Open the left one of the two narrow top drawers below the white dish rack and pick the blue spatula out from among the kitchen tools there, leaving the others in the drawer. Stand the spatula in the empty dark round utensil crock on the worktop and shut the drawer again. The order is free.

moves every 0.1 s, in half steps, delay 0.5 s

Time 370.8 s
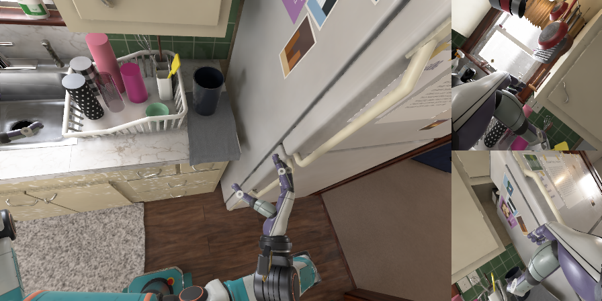C562 R539604289447518583575464555093t515490622i521603619m504605623r487605619l472601598e593672235 L408602317556507582579525444093t515510622i521397619m504395623r487394619l472399598e365680263

hold
hold
hold
hold
hold
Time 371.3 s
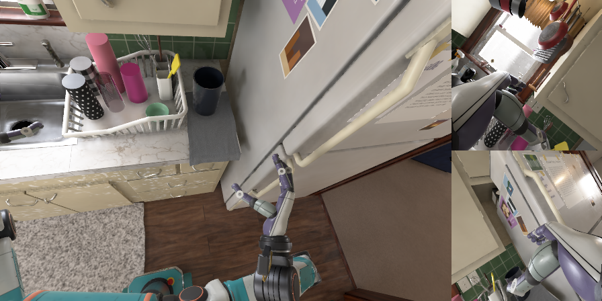C562 R539604289447518583575464555093t515490622i521603619m504605623r487605619l472601598e593672235 L408602317556507582579525444093t515510622i521397619m504395623r487394619l472399598e365680263

hold
hold
hold
hold
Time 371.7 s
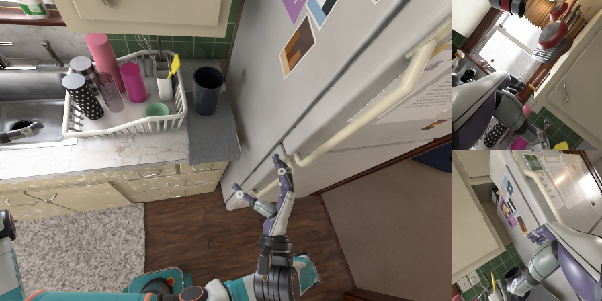C562 R539604289447518583575464555093t515490622i521603619m504605623r487605619l472601598e593672235 L408602317556507582579525444093t515510622i521397619m504395623r487394619l472399598e365680263

hold
hold
hold
hold
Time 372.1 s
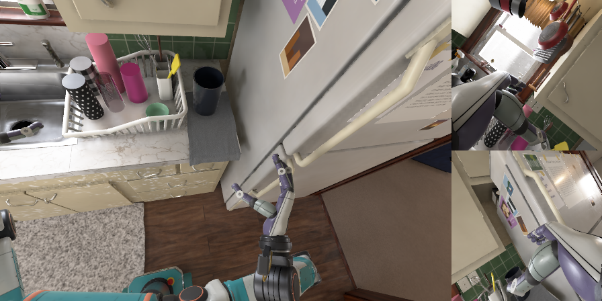C562 R539604290447518583575464555093t515490622i521603619m504605623r487605619l472601598e593672235 L408602317556507582579525444093t515510622i521397619m504395623r487394619l472399598e365680263

hold
hold
hold
hold
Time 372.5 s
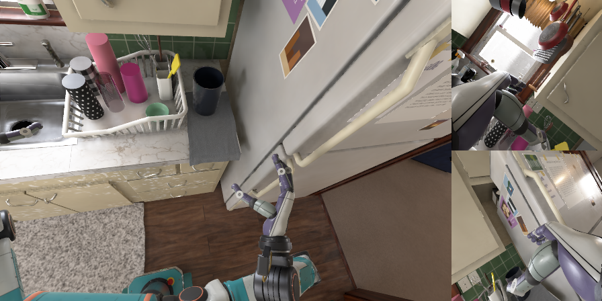C562 R539604289447518583575464556093t515490622i521603619m504605623r487605619l472601598e593672235 L408602317556507582579525444093t515510622i521397619m504395623r487394619l472399598e365680263

L502498498
hold
hold
L500500500
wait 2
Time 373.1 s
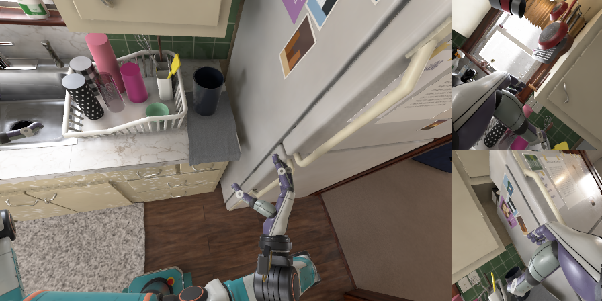C562 R539604289447518583575464555093t515490622i521603619m504605623r487605619l472601598e593672235 L408602317556507582579525444093t515510622i521397619m504395623r487394619l472399598e365680263

hold
hold
hold
hold
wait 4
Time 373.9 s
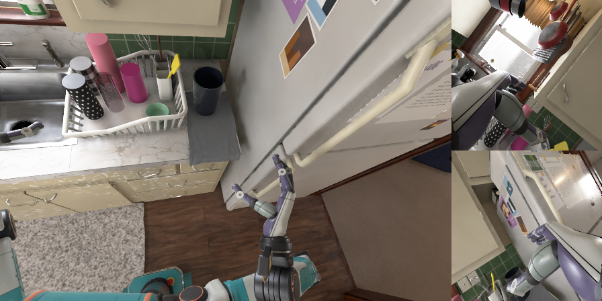C562 R539604289447518583575464555093t515490622i521603619m504605623r487605619l472601598e593672235 L408602317556507582579525444093t515510622i521397619m504395623r487394619l472399598e365680263

hold
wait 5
R500498498 L500498496
Ri499500500m500491501r500497501
Ri497500500m500472498r500478503l501490505
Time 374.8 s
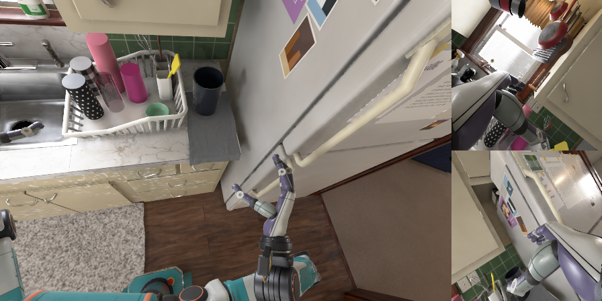C562 R539604289447518583575464555093t515490622i521603619m504605623r487605619l472601598e593672235 L408602317556507582579525444093t515510622i521397619m504395623r487394619l472399598e365680263

Ri495500500m501446483r501449493l503466506
Rm502443468r503434467l507442491
Ri497500500m502459467r503450460l508444473
R500500500r502474465l505464470
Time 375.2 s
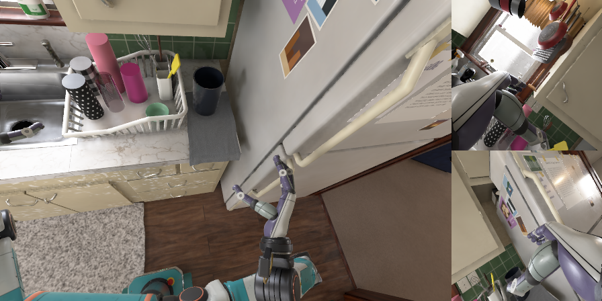C562 R539604289447518583575464555093t515490622i521603619m504605623r487605619l472601598e593672234 L409602317557507582579525444093t515510622i521397619m504395623r487394619l472399598e365680263

R500500498m501494490r501493484l504485477
Rr501498494
Rr501499498l502499496
Rm500500499r500500498l501500498 L500498500
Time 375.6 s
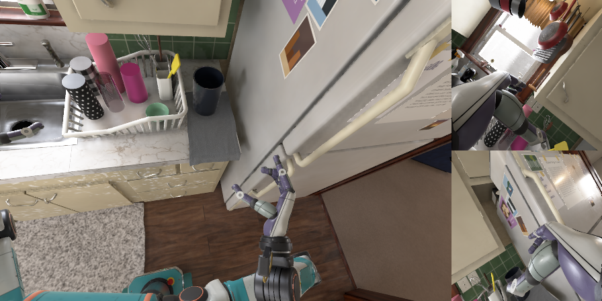C562 R539604289447518583575464555074t515490622i517603619m505555610r488557615l475570605e593672235 L408602317556507582579525444093t515510622i521397619m504395623r487394619l472399598e365680263

R502504506500498498500t500503500i500498501r500500498l501500498
R508522528500494492500t500506500i500495502
R511542551497488488500t500509500i500492502
R514556567497484484500t500510500i500490503
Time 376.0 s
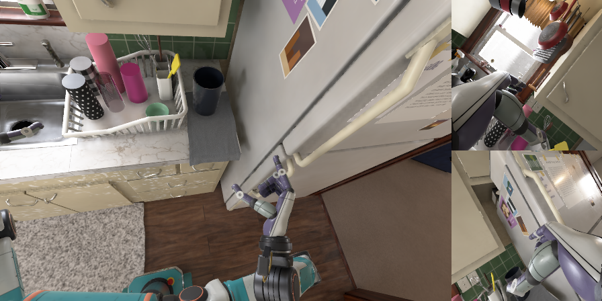C562 R539604289447518583575464555065t515490622i516603619m506536588r491532580l480533573e593672235 L408602317556507582579525444093t515510622i521397619m504395623r487394619l472399598e365680263

R514566573499482482500t500510498i499490500
R512574571501484482500t500511491i499492496
R508582568501486482500t500511488i499492491
R501588560503486482500t501509487i501491486
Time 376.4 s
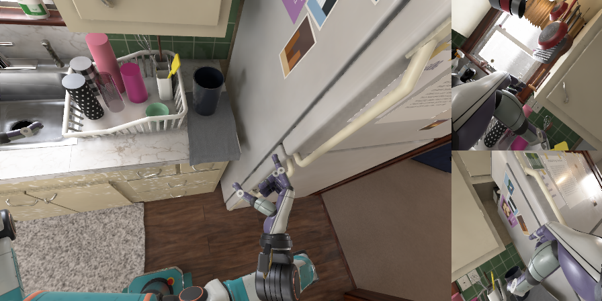C562 R540606292446519582573462557061t515493622i516601619m506536587r491532578l481532571e592676236 L408602317556507582579525444093t515510622i521397619m504395623r487394619l472399598e365680263

R495590552505486482500t501509491i502490487e463582484
R489594545507490484500t501510494i502490492e461578476
R484596537507492486500t501510496i501490497 L500500498
R480598529507492486500t500506498i500495498m500500499r500500499
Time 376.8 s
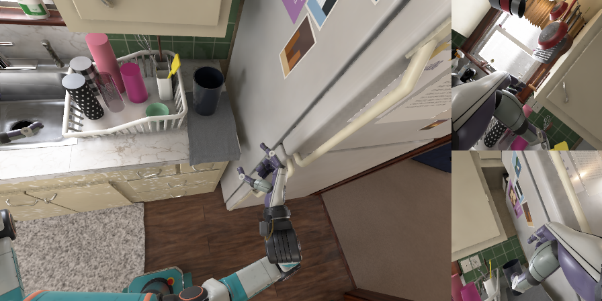C562 R542620307439528574560454566042t515506620i515589621m506536587r491532578l481532571e587695240 L408602317556507582579525444093t515510622i521397619m504395623r487394619l472399598e365680263

R475600521509492485500t500500499i500499500m500501500r500499500
R473600514511492485500t500501499i500498500m500500501r500499500
R470600508509492485500t501504499i501494499m500499500r500500499
R468600500509492487500t501500500i500499500m500500501r500501500
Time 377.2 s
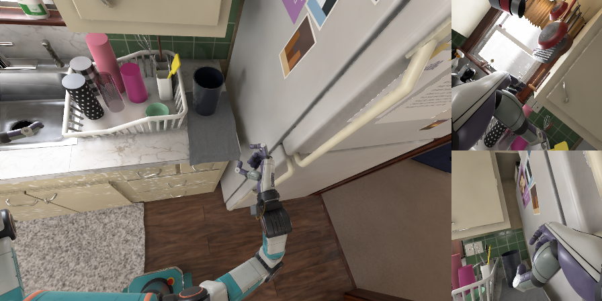C562 R541644320436534569545444569022t516519606i517576606m506536587r491532578l481532571e576717235 L408602317556507582579525444093t515510622i521397619m504395623r487394619l472399598e365680263

R465600492509494487500t500501500i500499500
R463598486509494485500m500501500
R459596480509494485500t500501500
R455594477509496485500r500499500
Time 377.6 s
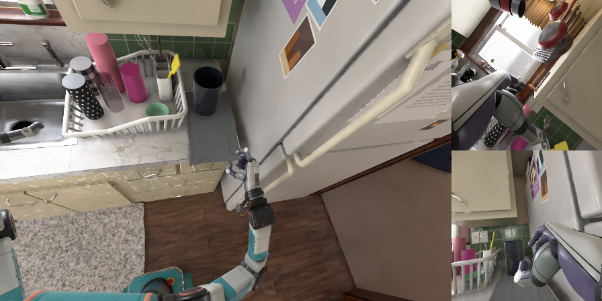C562 R536663324436536568535435568017t517522604i517573605m506537586r491531578l481532570e568729228 L408602317556507582579525444093t515510622i521397619m504395623r487394619l472399598e365680263

R448590475509498485500
R443584477509498485500
R437580478507498486500
R431578480505500486500
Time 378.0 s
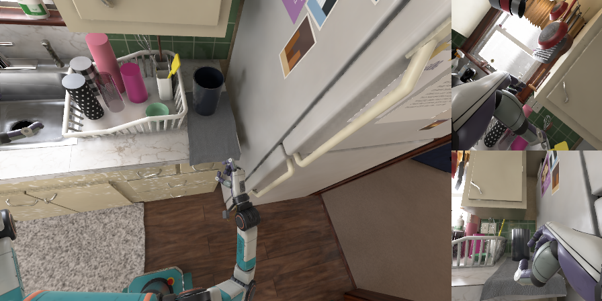C562 R527688322437538567523426564014t517525604i517570605m506536587r491532578l481532570e559738208 L408602317556507582579525444093t515510622i521397619m504395623r487394619l472399598e365680263

R423574484503500484500
R419570489501500482500
R417564493499502484500
R412558499499502484500
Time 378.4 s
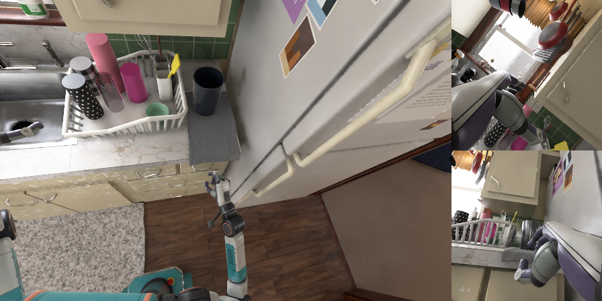C562 R516708317440540569514420558013t517525604i517570605m506536586r491531579l481532570e555739196 L408602317556507582579525444093t515510622i521397619m504395623r487394619l472399598e365680263

R408554505499504482500e390534500
R407546515499506482500e374530507
R403534524499506482500e371522515
R404524530499504484500e385512527
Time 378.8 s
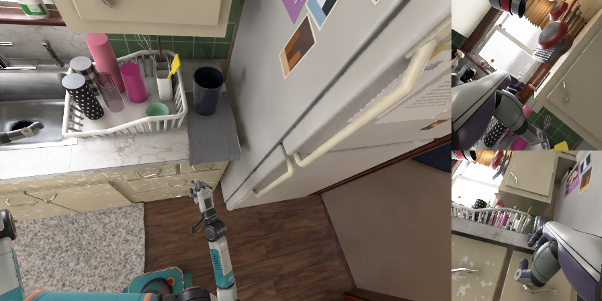C562 R499724314446546571504418557013t517525604i517570605m506536586r491531579l481532570e542744191 L408602317556507582579525444093t515510622i521397619m504395623r487394619l472399598e365680263

R414516531499504486500e412506531
R433508528499504488500e437502528
R455504521500504492500e457500521
R478502509
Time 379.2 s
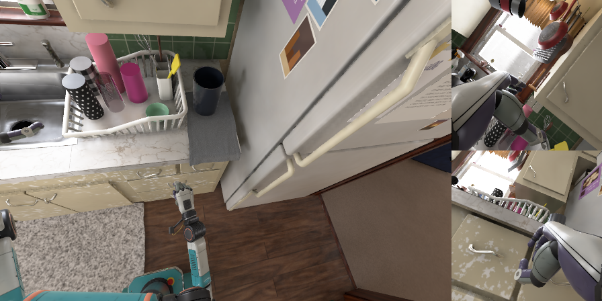C562 R479736317455552573496418557013t517525604i517570605m506536586r491531579l481532570e516751193 L408602317556507582579525444093t515510622i521397619m504395623r487394619l472399598e365680263

R494500500
hold
hold
R502498500
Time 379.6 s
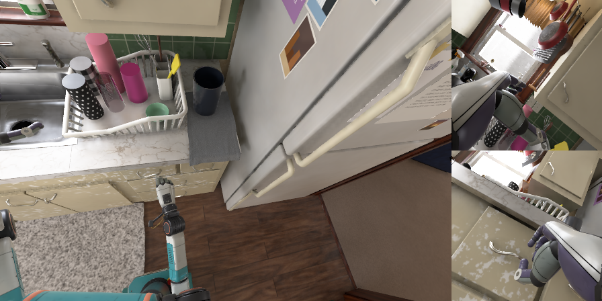C562 R462739323463557574489419557013t517525604i517570605m506536586r491531579l481532570e501751199 L408602317556507582579525444093t515510622i521397619m504395623r487394619l472399598e365680263

hold
R502498500
R504498500
hold
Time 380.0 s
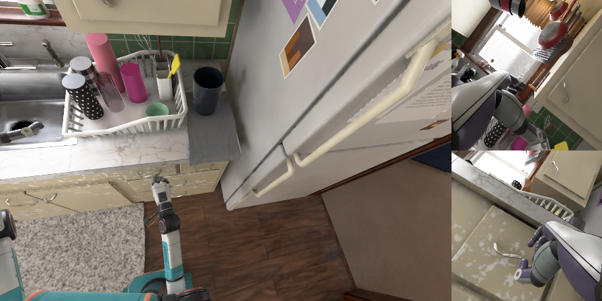C562 R460739324464557574489419557013t517525604i517570605m506536586r491531579l481532570e500751199 L408602317556507582579525444093t515510622i521397619m504395623r487394619l472399598e365680263

hold
hold
hold
hold
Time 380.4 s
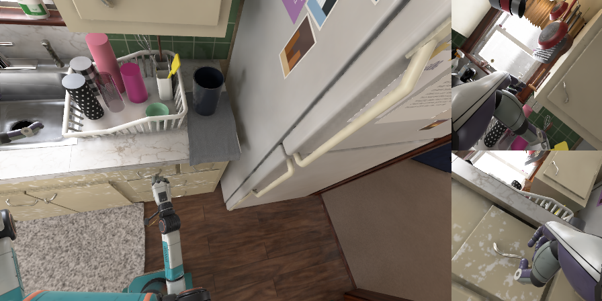C562 R460739324464557574489419557013t517525604i517570605m506536586r491531579l481532570e500751199 L408602317556507582579525444093t515510622i521397619m504395623r487394619l472399598e365680263

R500500498 L500500500
hold
R500500500e506490500 Le498500494
R500500500e510484499 Le497500490
Re512482499 L500500498e497500488
Re512480499 Le497502486
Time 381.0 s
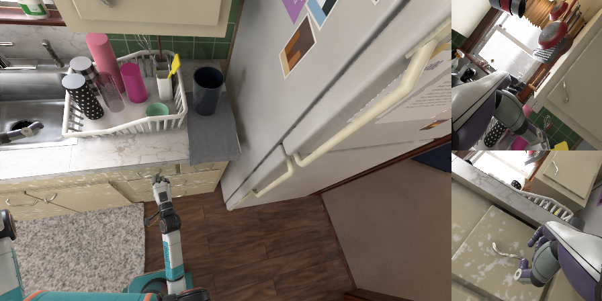C562 R461739324464557574489419557013t517525604i517570605m506536586r491531579l481532570e500752199 L408602317556507582579525444093t515510622i521397619m504395623r487394619l472399598e365680263

Re512476499 Le497500484
Re514474501 Le497498482
R500502500e516472501 Le497498480
Re518468501 Le497498478
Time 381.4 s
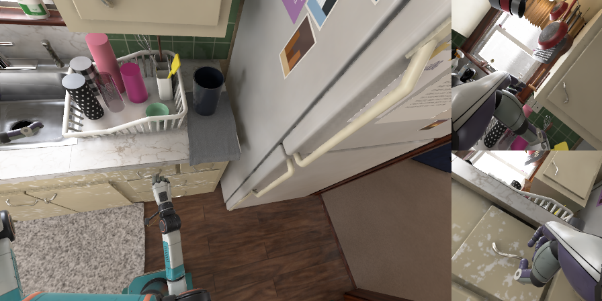C562 R461739324464557574489419557013t517525604i517570605m506536586r491531579l481532570e502749199 L408602317556507582579525444093t515510622i521397619m504395623r487394619l472399598e365680261

Re518466503 Le499498476
Re518464503 Le499498474
Re520462505 L500502500e498496472
Re520460505 Le498496472
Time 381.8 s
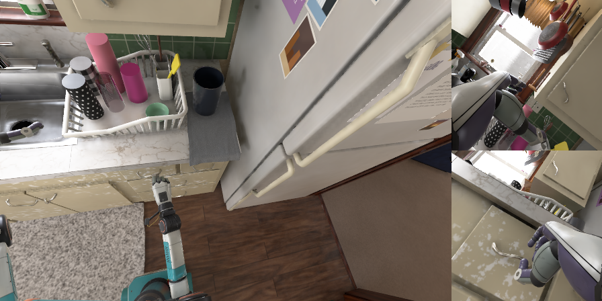C562 R461739324464557574489419557013t517525604i517570605m506536586r491531579l481532570e505743199 L408602317556507582579525444093t515510622i521397619m504395623r487394619l472399598e364679258

Re518460507 Le498494470
Re518460507 Le498494470
Re517460509 Le500494470
Re515460509 Le500492470
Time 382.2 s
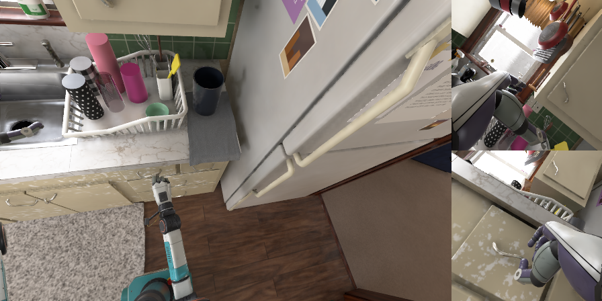C562 R461739324464557574489419557013t517525604i517570605m506536586r491531579l481532570e509735199 L408602317557507582579525444093t515510622i521397619m504395623r487394619l472399598e363679252

Re515460511 Le500492470
Re513460511 Le500490470
Re511460513 Le500490470
Re511460513 Le502490470
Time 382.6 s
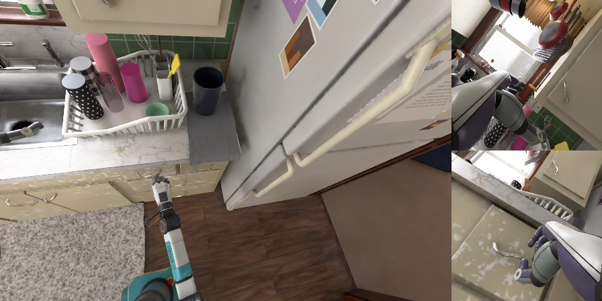C562 R461740324464557574489419557013t517525604i517570605m506536586r491531579l481532570e512728201 L408603317556507582579525444093t515510622i521397619m504395623r487394619l472399598e363678247

R500498498e509460514 L502498498e502490470
Re507458516 Le502488470
Re507458518 Le502486468
Re505458518 Le502486468
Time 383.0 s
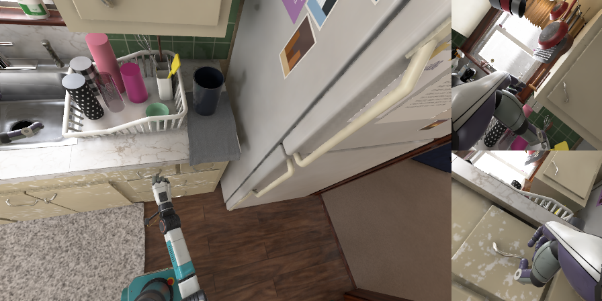C562 R461739324464557574489419557013t517525604i517570605m506536586r491531579l481532570e516717204 L408603317556507582579525444093t515510622i521397619m504395623r487394619l472399598e363675239

Re501458518 Le504486470
Re499458520 Le504486470
Re499464516 Le504486474
R500498500e499472514 Le503488480
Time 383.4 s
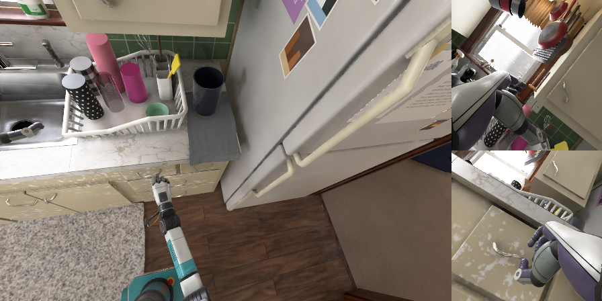C562 R461739324464557574489419557013t517525604i517570605m506536586r491531579l481532570e518708207 L408602317556507582579525444093t515510622i521397619m504395623r487394619l472399598e364672232

Re499478510 L500498500e503490486
Re498482508 Le503492488
R500498500
Re498488504 Le502494492
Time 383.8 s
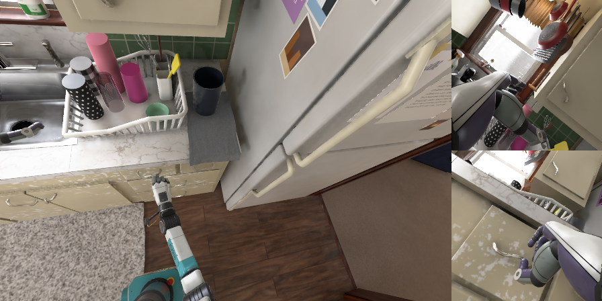C562 R461739324464557574489419557013t517525604i517570605m506536586r491531579l481532570e518699211 L408602317556507582579525444093t515510622i521397619m504395623r487394619l472399598e365669226

hold
hold
hold
hold
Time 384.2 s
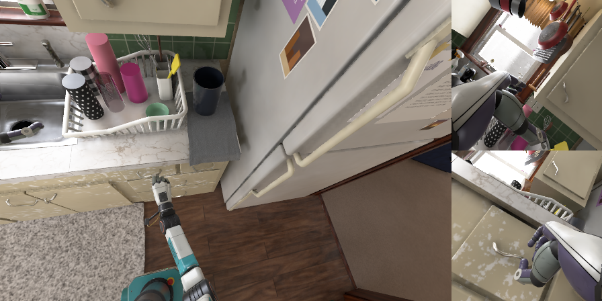C562 R461739324464557574489419557013t517525604i517570605m506536586r491531579l481532570e518696213 L408602317556507582579525444093t515510622i521397619m504395623r487394619l472399598e365668223

hold
hold
hold
hold
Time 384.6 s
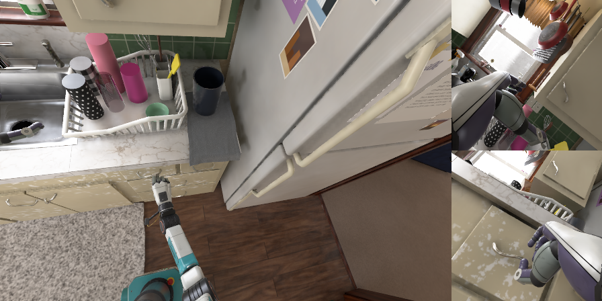C562 R461739324464557574489419557013t517525604i517570605m506536586r491531579l481532570e517694214 L408603317556507582579525444093t515510622i521397619m504395623r487394619l472399598e365667222

hold
hold
hold
hold
hold
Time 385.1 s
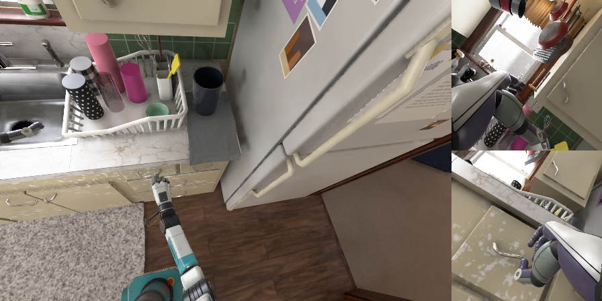C562 R461739324464557574489419557013t517525604i517570605m506536586r491531579l481532570e517694214 L408602317556507582579525444093t515510622i521397619m504395623r487394619l472399598e365667222

hold
hold
hold
hold
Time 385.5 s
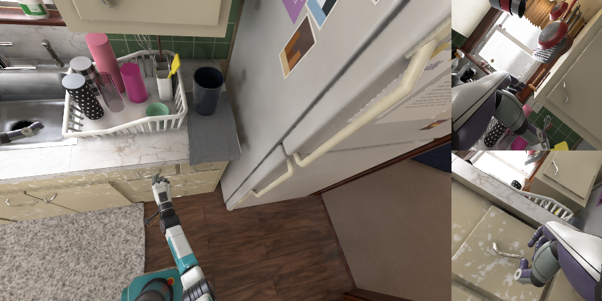C562 R461739324464557574489419557013t517525604i517570605m506536586r491531579l481532570e517694214 L408602317556507582579525444093t515510622i521397619m504395623r487394619l472399598e365667222

hold
hold
hold
hold
hold
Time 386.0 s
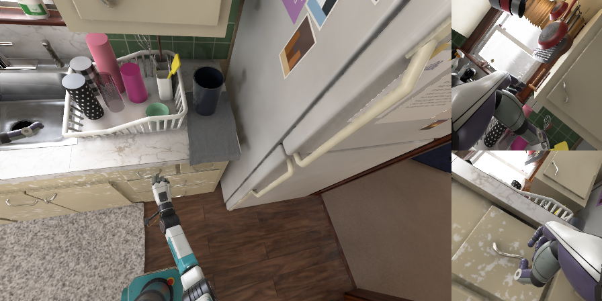C562 R461739324464557574489419557013t517525604i517570605m506536586r491531579l481532570e517694214 L408602317556507582579525444093t515510622i521397619m504395623r487394619l472399598e365667222

hold
hold
hold
hold
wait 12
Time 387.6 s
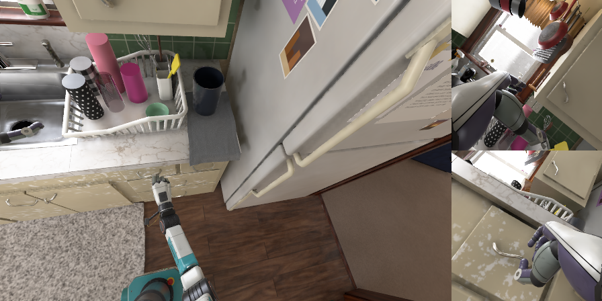C562 R461739324464557574489419557013t517525604i517570605m506536586r491531579l481532570e517694214 L408602317556507582579525444093t515510622i521397619m504395623r487394619l472399598e365667222

hold
hold
hold
hold
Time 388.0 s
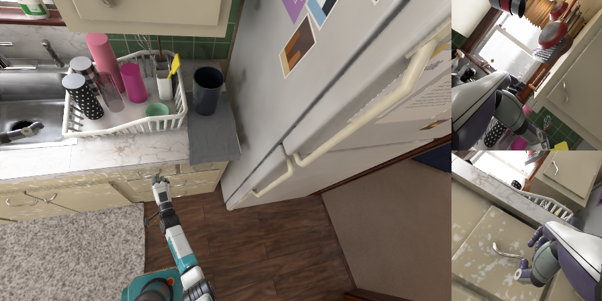C562 R461739324464557574489419557013t517525604i517570605m506536586r491531579l481532570e517694214 L408602317556507582579525444093t515510622i521397619m504395623r487394619l472399598e365667222

hold
hold
hold
hold
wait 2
